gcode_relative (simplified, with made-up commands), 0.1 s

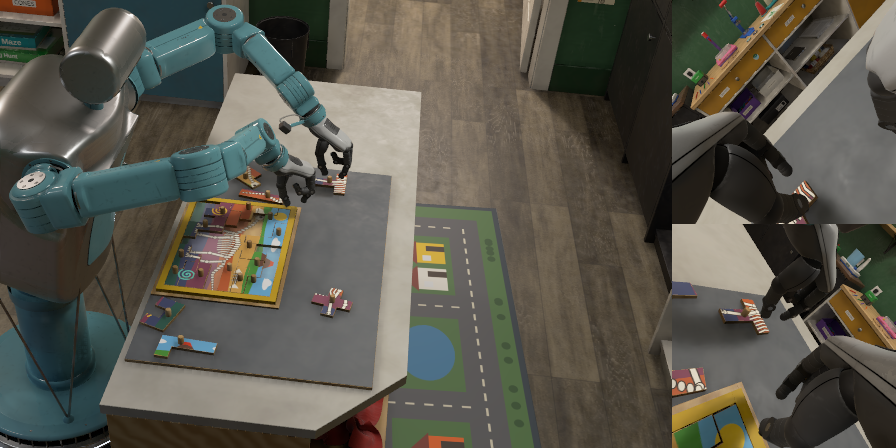R 576 124 72, 0 0 -100, 87 49 -1, 14, tips 15 27 125, 16 67 125, 7 43 74. L 651 243 78, 0 0 -100, -99 13 0, 13, tips 15 -27 125, 15 -66 126, 6 -44 74. Base. Camera 766 -1509 1271, -4 79 -61, 99 10 6

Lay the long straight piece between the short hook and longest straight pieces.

T1 G91 G1 X0.0 Y0.0 Z0.0 A0.0 B0.0 C0.0 S13.2
T2 G91 G1 X0.0 Y0.0 Z0.0 A0.0 B0.0 C0.0 S13.5
M100 (base) -3.9 3.3 0.0
